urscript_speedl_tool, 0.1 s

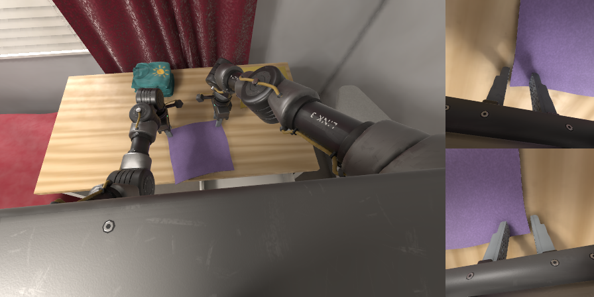R -25 749 469, -16 98 -9, -24 5 97, 33. L -234 751 417, 7 100 -4, 24 -6 -97, 32. Base. Camera 1615, 0 91 40, 100 0 0

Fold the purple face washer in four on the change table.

speedl(in_tool([0.005, -0.012, -0.003, 0.00, 0.00, 0.00]), a=5) # right
rq_move(191) # right
speedl(in_tool([0.000, 0.000, 0.000, 0.00, 0.00, 0.00]), a=5) # left
rq_move(193) # left
set_base([0.000, 0.000, 0.00])
